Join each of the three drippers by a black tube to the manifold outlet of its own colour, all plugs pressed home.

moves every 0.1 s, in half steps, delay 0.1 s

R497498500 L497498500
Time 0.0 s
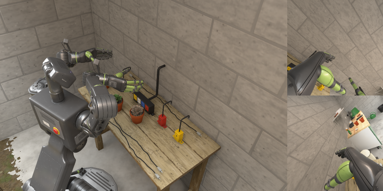C541 R492678498578511561561508421096t515488623i521606624m504606625r487607622l472604602e465658422 L450671531587504450450502413096t515512623i521394624m504394625r487393622l472396602e385713594

R497492500 L497492500
R497480500e500482500 L497480500e500482500
R499468499e501466501 L497468500e500470500
R499466501e501462501 L499466501e499466501
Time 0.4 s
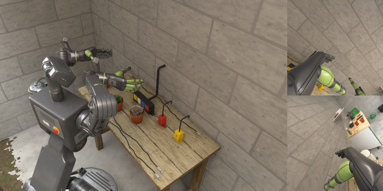C541 R492674497578511561561508421096t515488623i521606624m504606625r487607622l472604602e465655422 L450667531587504450450502413096t515512623i521394624m504394625r487393622l472396602e385709594

R499478501e499476501 L499480501e499478501
hold
L499498499
hold
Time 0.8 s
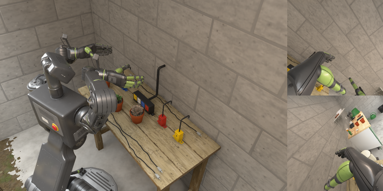C541 R492671498578511561561508421096t515488623i521606624m504606625r487607622l472604602e465652422 L450665531587504450450502413096t515512623i521394624m504394625r487393622l472396602e385707594

hold
hold
B502501496
B508503485
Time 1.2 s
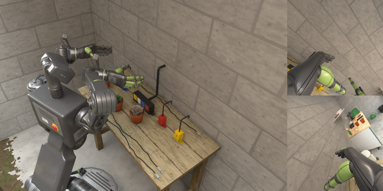C541 R492671497578511561560508421096t515488623i521606624m504606625r487607622l472604602e465652422 L450665531586504450450502414096t515512623i521394624m504394625r487393622l472396602e385706594

L497498503 B517505468
B525508452
B531509440
B533510436
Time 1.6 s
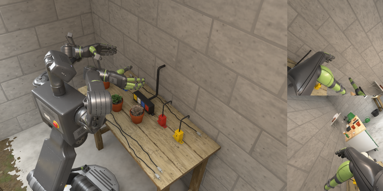C541 R497671493586511550549508413096t515488623i521606624m504606625r487607622l472604602e460652422 L459664532579504439439503421096t515512623i521394624m504394625r487393622l472396602e404707604

B532510438
B528508446
B521506459
B512504475
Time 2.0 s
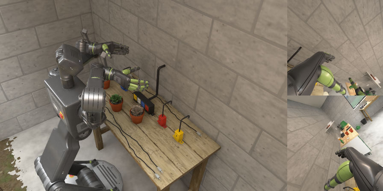C541 R503671489593511535534508406096t515488623i521606624m504606625r487607622l472604602e454652424 L473665534568504427427502432096t515512623i521394624m504394625r487393622l472396602e428706612

hold
hold
hold
hold
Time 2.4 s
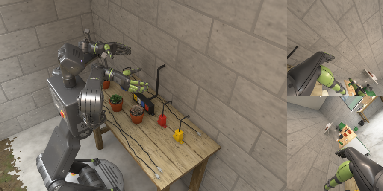C541 R502671487593510534533508406096t515488623i521606624m504606625r487607622l472604602e453652423 L472664531567504426425503433096t515512623i521394624m504394625r487393622l472396602e430706612

hold
hold
hold
hold
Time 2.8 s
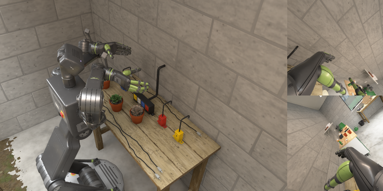C541 R503671488593511534533508406096t515488623i521606624m504606625r487607622l472604602e453652424 L473665532567504426426502433096t515512623i521394624m504394625r487393622l472396602e430706612

hold
hold
Li501500500r500505501
Lm501500500r500528499l501515506
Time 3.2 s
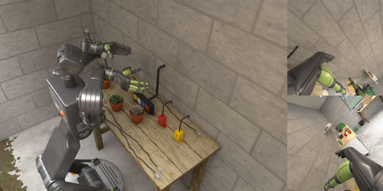C541 R502671487593511534533508406096t515488623i521606624m504606625r487607622l472604602e453652424 L473665532567504426426502433096t515512623i521394624m504394625r487394622l472396602e430706612

Li502500500m502500500r501560478l505546502
Lr502560452l507564478
Lr504536447l506549454
Ll503521458
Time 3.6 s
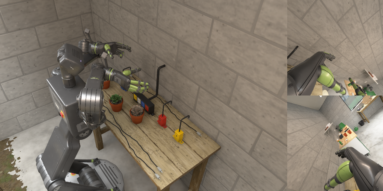C541 R502671487593511534533508406096t515488623i521606624m504606625r487607622l472604602e453652424 L473665532567504426426502433096t515512623i523394624m506394625r490460580l478460584e430706612

Ll500500478
Ll500498493
Lr500500499
Ri501500500r500495501 Ll501500497
Rm501500500r500472499l501485506
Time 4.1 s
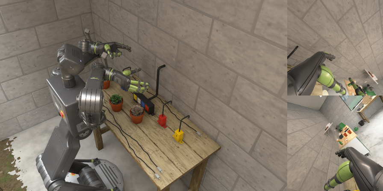C541 R502671487593511534533508406096t515488623i521606624m504606625r487607622l472604602e453652424 L473665532567504426426502433096t515512623i523394624m506394625r490460567l478461561e430706612

Ri502500500m502500500r501440477l505454502
Rr502441452l507436478
Rr504464447l506451454
Rr502491466l504479458
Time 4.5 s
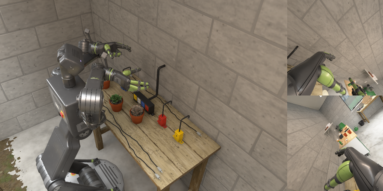C541 R502671487593511534533508406096t515488623i523605624m506606625r490543589l476547595e453652424 L473665532567504426426502433096t515512623i523394624m506394625r490460566l479461559e430706612

Rl501499476
Rr500501497l501501495
R502502504503498503500t500509501i501488501m500491500r500500499l501501497 L496502504501500501500t500491501i501512501m500509500
R510514510507492510500t500512501i501485501m500488500r500500499 L489508512506502503500t500488501i501515501m500512500
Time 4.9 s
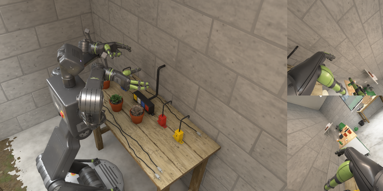C541 R502671487593511534533508406096t515488623i523605624m506606625r490540567l479538562e453652424 L473665532567504426425502433096t515512623i523395624m506394625r490460566l479461559e430706612

R523528519515484519500t500513501i500486500m500488500 L481518523512506508500t500488501i500513500m500512500
R536542529521478531500t500512500i500489500m500488500 L474532536519508512500t500488500i500511500m500512500
R546556538529470539500t500513500i500488500m500488500 L469542547523510516500t500487500i500512500m500512500
R553566545536464546500t500513500i500487500m500488500 L460550556526512519500t500487500i500513500m500512500
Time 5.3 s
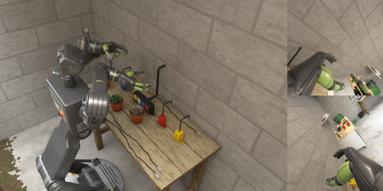C541 R508679493585522548542527413070t515504624i524587625m506590625r490540566l479539560e465659419 L468671538563517424423504437070t515497624i524413625m506410625r490460566l479461559e422711619

R556572548541460550500t500512500i500488500m500488500 L456556560530514520500t500488500i500512500m500512500
R555572550544460550500t500511500i500488500m501488500 L455560562532514522500t500489500i500512500m500512500
R549570550548462548500t500510500i500495500m501488500 L453562563532514522500t500490500i500507500m500512500
R541564550552464544500t500509500i500495500m500495500 L451566563533514523500t500491500i500505500m500505500
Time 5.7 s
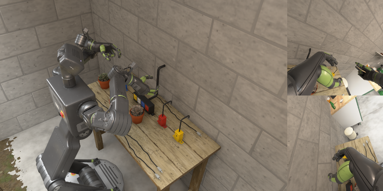C541 R520695505557528577545567442040t515518624i524571625m506575625r490540566l479539560e484681410 L459685552551543425416504446040t515482624i524429625m506425625r490460566l479461559e405720629

R534556549558468541500t500503500i500497500m500495500 L449570565533514523500t500498500i500503500m501505500
R532548544562472540500t500503500m500496500 L449572568533514523500t500497500m501503500
R533542537565478537500t501507498i499496499m500495498l500500499 L449576568530514523500t500498499e425548509
R532536528569484532500t500502500i500499500m500498500 L449580568530514523500t501485496i499507498m499507497r500499498l500500499
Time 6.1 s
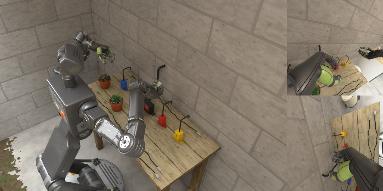C541 R527706516531503595528595488029t515524624i524568625m507568625r490540566l479539560e492708404 L448701567534567434411501455029t515476624i524432625m507431625r490460566l479461559e388730632

R533532518572490532500t501509498i499495499m500496499r500500499 L449582568530512523500t500497499i500502499m500502499r500500499l501500500e394530501
R538528506573496531500t499498501i500501501m500501501r500501500 L448582569529512522500t501489497i499506498m499506498r500500498l500500499e382518493
R541528495571504527500r500500501e474592492 L448582566527510521500t499506502i500496501m500497502r500500501l500500501e399524484
R542530482567512525500r500500501 L452582562525508521500e412528480
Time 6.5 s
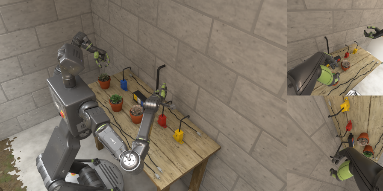C541 R536712518531460586504591541021t515530624i523565625m506566625r490540566l479539559e488731402 L437720582516584448407494463015t516467622i523437624m506437624r490460565l479461559e365737630

R543530472564518525500 L456580560523508519500e399506473
R544534462561524523500 L459578558522508518500t500503501e412512471
R544538454559528523500 L458580556520506516500e445540467
R542548444559534525500 L459584558519506515500e469568463
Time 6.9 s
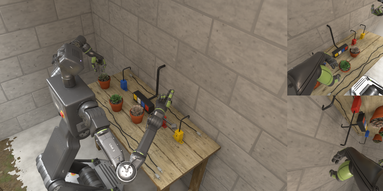C541 R547719510552433554499562578026t515526624i523567626m506567625r490540566l479539559e480754405 L427738596501593462407487466026t515473624i523433625m506433626r490460566l479461560e348742624

R542558432557540527500 L456590560520506516500e475576457
R538568423554544527500e451568520 L455596559520504516500e470572450
R532572420550546528500e444582532 L456598552519504515500e446542446
R522574419546546530500e448570534 L457600548520504514500e434522442
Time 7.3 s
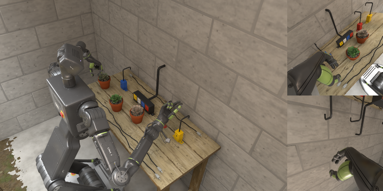C541 R557732493575434505517526595026t515526624i523567626m506567625r490540566l479539559e470767408 L417759609489596476407481467026t515474624i523433625m506433626r490460566l479461560e340756613

R514576416542546532500 L457604545523504511500e445532433
R505580416540548533500 L460608534523502508500
R499580419539550534500 L462610522523502505500
R492576421541548539500 L470604508523502499500
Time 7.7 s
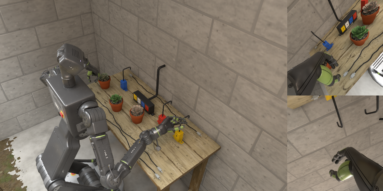C541 R559751473581459459547505588026t515526624i523567626m506567625r490540566l479539559e459779416 L407782619481598491408479466026t515474624i523433625m506433626r490460566l479461560e329765596

R487570421542548543500 L476592494521500495500
R481562427544546547500e490528537 L483576481515500493500
R477556437546540550500e502522532 L491560475512500490500
R470558450545534554500e506518531 L498544476510500493500
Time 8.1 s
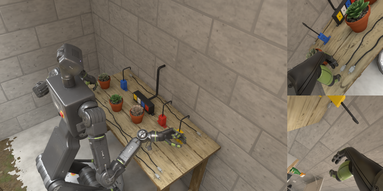C541 R555768455567503426574501567026t515526624i523567626m506567625r490540566l479539559e455785424 L403800617485599505407487465026t515474624i523433625m506433626r490460566l479461560e322772575

R464566460542526560500 L500528480506500494500
R457572473545518563500 L501514490503500494500
R451574479550512561500 L501504496
R449570481554506557500 L501500499
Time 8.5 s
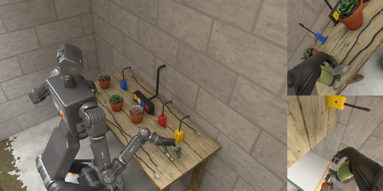C541 R545785447540554426581516556026t515526624i523567626m506567625r490540566l479539559e455788428 L402806614489599509407493464026t515474624i523433625m506433626r490460566l479461560e321773567

R447566483559502548500
R453556480560502535500
R460542476557506524500
R470530474548508513500
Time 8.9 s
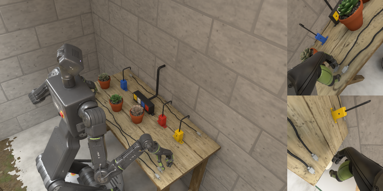C541 R533800443516589457577516561026t515526624i523567626m506567625r490540566l479539559e447790429 L402806614490599509407493464026t515474624i523433625m506433626r490460566l479461560e321773567

R477520472541510506500
R482512478530510501500
R488508483520508500500
R497504492511504500500
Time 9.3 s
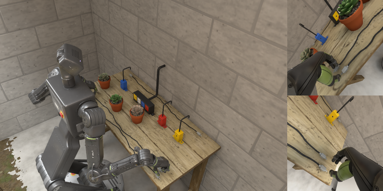C541 R528804439510598483581502559026t515526624i523567626m506567625r490540566l479539559e439791432 L402806614490599509407493464026t515474624i523433625m506433626r490460566l479461560e321773567

R500502497
R501500501
hold
hold
hold
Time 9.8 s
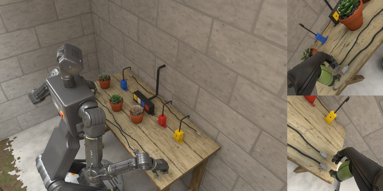C541 R527804438510598486582500558026t515526624i523567626m506567625r490540566l479539559e439791432 L402806614490599509407493464026t515474624i523433625m506433626r490460566l479461560e321773567

hold
R503500503
R504500504
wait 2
R494508506e490506513 L504506493
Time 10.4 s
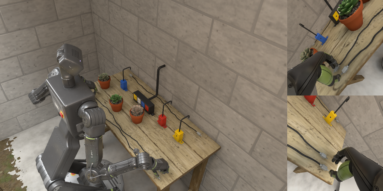C541 R528805438510598486582500558026t515526624i523567626m506567625r490540566l479539559e439791432 L402806614489599509407493464026t515474624i523433625m506433626r490460566l479461560e321773567

R486520512 L508514483
R481530515 L509524476
R481536515500498500500e462498505 L509528473
R486532512e466492492 L508526480
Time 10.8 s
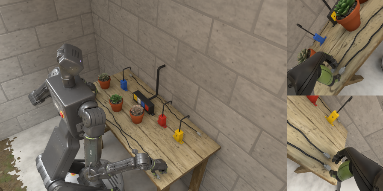C541 R524810441510598486582500558026t515526624i523567626m506567625r490540566l479539559e433792435 L404810610489599509407493464026t515474624i523433625m506433626r490460566l479461560e322774563

R494526506t500506500i500493500m500495500e478492488 L505522489t500494500i500504500m500506500
R499516501e487492485 L503516497
R500508503t500506500i500493500m500495500e493492485 L501510501m500506500
R497510500t500505500i500492499m500495500e494496492 Lt500495500i501504501m500506500
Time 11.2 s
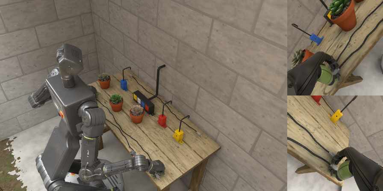C541 R523814442511598486581499558017t515531625i523563626m506563625r490540566l479539559e430790432 L405813608490599509407494464017t515469624i523436625m506438626r490460566l479461560e322775561

Rt500505500i501491499m500495500e497498497 Lt500496500m500506500
Rt500505500i500491499m500495500 Lt500495500i501504501m500506500
Rt500502499i500496499m500499499 L496510499499502504500t500501500i500506500m500500499
Rt501510497i499494498m500496498r500500499 Li500507499
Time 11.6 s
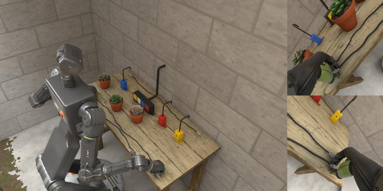C541 R523813442512598487581498558012t515533625i524559627m507560626r490540566l479539559e430790431 L405813608491599509407495464012t515467625i524438626m506442627r490460566l479461560e322775561

Rt502517494i498491496m499493496r500500497l501500498 Lt500500499i500508499
Rt502522492i498488495m499490495
Rt502520492r500500497l501500497 L496510499t501489497i499504498m500504498r500500499l500500499
Rt502520493i498488496m500490496r500500497 Lt502482495i498507497m500508497r500500497l501500497
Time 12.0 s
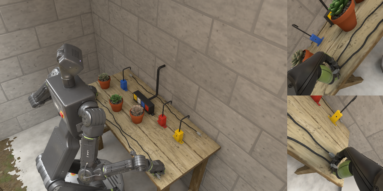C541 R523814442512598487581498558009t515536624i524559626m506560625r490540564l479539557e430790432 L405813608491599510407495465012t515469625i524443626m506441625r490460566l479461560e322775561

R499508499r500500497l501500497 L496508499t502477493i498510496m500510496
R497500500r500500497e500494489 L499500501t502479493r500500497
R496490502e500490480 L502490504r500500497l501500498
R496476504i497488495m499489495r500501497l500500498 L509476508t502479492m499511495l501500498
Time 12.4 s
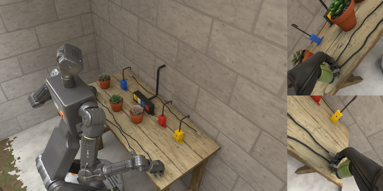C541 R523813442510599486581500558008t515536624i524558626m507560625r490540561l480539554e429789429 L405813608490599509407493465008t515465624i524443626m507441625r490460563l479461557e322775562

R497466509t501514495i498491497m499492497 L514466511t502485495i498508497m499508497r500500497l500500498
R497468509r500501497l500501498 L516470512r500500497l500500498
R497476509 L514478511l500500498
R499488504r500501498l500501499 L510486507r500499497l500499498
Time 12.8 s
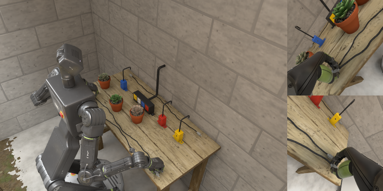C541 R522807443510598486581500559009t515535624i524558626m506560626r490541558l479540552e431788428 L407807610489599509407493465008t515465624i524443626m507441626r490460559l479461554e325776568

hold
hold
Ri498491497r499501499l500501499 Lr499499499l500499499
hold
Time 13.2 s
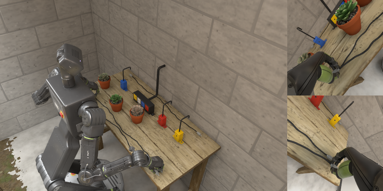C541 R521806443510598486581500558009t515535624i525558626m506560626r490542556l478541551e431788428 L408806610489599509407493465008t515465624i524443626m507441626r490458557l478459552e325776569

hold
Lr500499499l500499499
L503500503
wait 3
R497480509501494501500 L511484503496502504500
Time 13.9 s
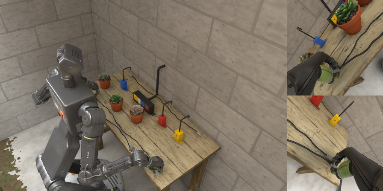C541 R522806443510598486581500558009t515535624i525558626m506560626r490542556l478541551e431788428 L408806611489599509407493465008t515465624i524443626m507441626r490458556l478458551e325776570

R493458519504488504500 L523466505489506509500
R491436533506478508500 L538444503483512512500
R488418547507470510500 L551428499479518513500t502484495m499509496r500499500
R484408560507464510500t501516495i498490497r500501500l500501500 L565416490480524512500e584464641
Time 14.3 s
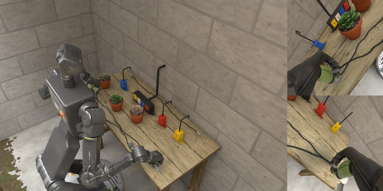C541 R519793450508599491571501570009t515535624i525558626m506560626r490542556l478541551e440785421 L416795610482598499405482475008t515465624i524443626m507441626r490458556l478458551e336775591

R483408570506460508500t502518494i497490496m500491496e589462455 L572414480482526508500t502482494i498509497m499510496e580432640
R484414581503458508500t502520493i497489496m499490496e599446451 L576418467484526502500t502480493i497510496m499511495e581434613
R482424591500456508500t502521492i497488495m499489495e611438462 L578426453489528495500t503479492i497511496e585450581
R483436599497456506500e612422463 L582436440494530486500e593482547
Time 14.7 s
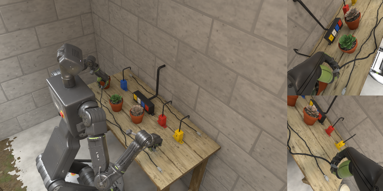C541 R515775468504600494546503589008t515535624i524557626m506559625r490543556l478542551e461774412 L431777603478597494403478497008t514465624i524443626m507441626r490457556l478458551e354762616

R483448602496458504500e614416476 L585446431497530477500m499511495
R484462598496462502500e609426504 L580458427499528472500
R487470595494466500500e602428517 L572466430502526472500
R489476587494470500500e593428525 L564472439504524473500
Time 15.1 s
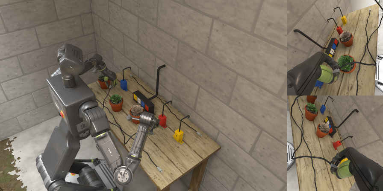C541 R512766488504599490518509598008t515535624i524557626m506559625r490543556l478542551e486756411 L449768588494600497402495518008t514465624i524443626m507441626r490457556l478458551e375766618

R492482575496474499500e577444535 L557480449502522474500
R495486569497474497500e565470551 L551484455501520476500t503480493
R498486572496472496500 L554484458501520479500i498510496
R502488585490468493500 L567484459501526476500t503479492i498511496
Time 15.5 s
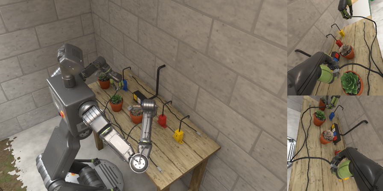C541 R511764503508599486498514599008t515535624i524557626m506559625r490543556l478542551e501749423 L463764578511599499406511533008t514465624i524443626m507441626r490457556l478458551e386769615

R508492596487462490500 L578488464499532472500t502484495i499508497m499509496
R518500597484458485500e553500627 L586498482495536473500t502483494i498509497
R528514593481456479500e542482609 L589510502492540476500t503481493i498510496m499511495
R537532580478458476500e526486591 L581528519488544480500t503479492i498511496
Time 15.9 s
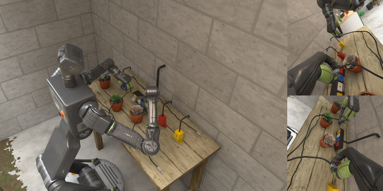C541 R517765524524595478471529591008t515535624i524557626m506559625r490543556l478542551e513749450 L483764573528596491422528556008t514465624i524444626m506441626r490457556l478458551e396772610

R538550567475460477500 L570546528484546485500
R529568547471466484500 L550562528477546492500
R518578528469474489500 L529572525475544501500i497510496
R507576513473482494500 L510570515477536503500
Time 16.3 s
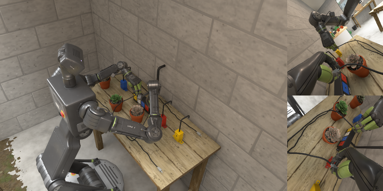C541 R524778534541585466454551572008t515535624i524557626m506559625r490543556l478542551e515750466 L494777578525591466447542574008t514465624i525444626m506441626r490457556l478458551e404772607

R499566504477488498500 L499562507482528505500
R497550500484492499500 L499546501487520505500
R497536500490496499500t502516495i498491497m500492497 L501532499493514504500
R497518500494498500500t502515495 L500518497497506503500t503481493i498509496
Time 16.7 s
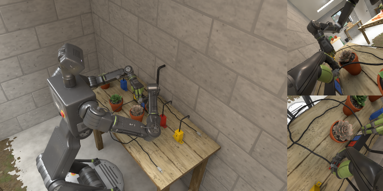C541 R525790535545579458450561562008t515535624i524557626m506559625r490543556l478542551e513752471 L495788579516587453458549577008t514465624i524444626m506441626r490457556l478458551e409772604

Lt502485495i498508497m500509496
hold
hold
Li499508497
